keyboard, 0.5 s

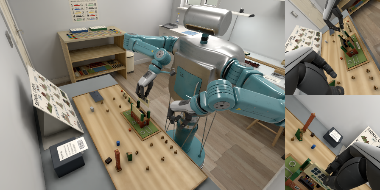R 28 494 662, -5 100 -5, -81 -7 -58, 0, tips 15 38 124, 22 53 126, 4 54 126. L 153 447 430, 0 100 0, 80 0 -60, 12, tips 15 -27 125, 15 -66 126, 7 -43 74. Base. Camera 680, 2 59 81, 100 -4 0

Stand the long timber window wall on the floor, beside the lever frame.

R> d1 f11 s5 i4 e1 j2 x1 L> x1
